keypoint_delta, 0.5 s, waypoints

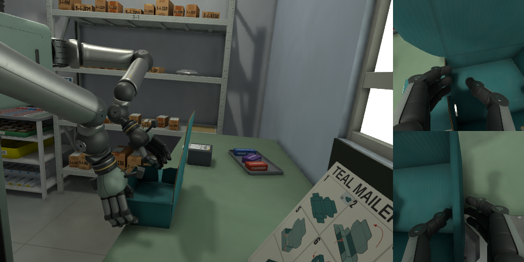R -158 391 601, 38 92 9, -4 11 -99, 26, tips 0 -22 144, 23 22 147, 0 22 146, -23 23 146. L -105 317 820, 71 68 -17, -31 8 -95, 27, tips 0 23 145, 23 -22 146, 0 -21 146, -23 -22 147. Base. Camera 1218, 2 23 97, 100 -7 0

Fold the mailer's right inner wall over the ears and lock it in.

R500507520503508468496494459t500499501i500499500m500500500r500500501 L521477473432544501458538498t500502500i500499500m500499500r500498500 B500500500
